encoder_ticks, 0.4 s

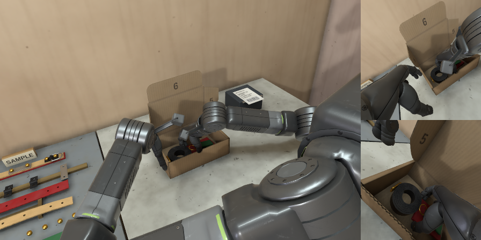R joints 40 8 -53 89 5 -84 54, 512 1 17, 1 1 -100, 100 -3 1, 66, tips 14 7 124, 23 85 125, 6 89 125, -10 41 62, -22 40 56. L joints 54 55 -59 115 58 -57 39, 467 156 132, -2 -24 -97, -93 36 -7, 85, tips 15 3 124, 24 -97 125, 7 -96 125, -10 -40 66, -21 -39 60. Torso joints 312. Base. Camera -44 433 658, 66 -48 -58, -63 -77 -10
2499,2134,1446,3061,2106,1095,2665,66,14,7,124,23,85,125,6,89,125,-10,41,62,-22,40,56,2666,2672,1375,3355,2707,1405,2489,85,15,3,124,24,-97,125,7,-96,125,-10,-40,66,-21,-39,60,312,0,0,2048

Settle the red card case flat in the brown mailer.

2508,2139,1440,3076,2116,1071,2670,63,15,9,124,23,83,126,6,89,126,-10,41,64,-21,40,59,2666,2664,1371,3358,2692,1397,2498,85,15,3,124,24,-97,125,7,-96,125,-10,-41,66,-21,-39,60,312,0,0,2048
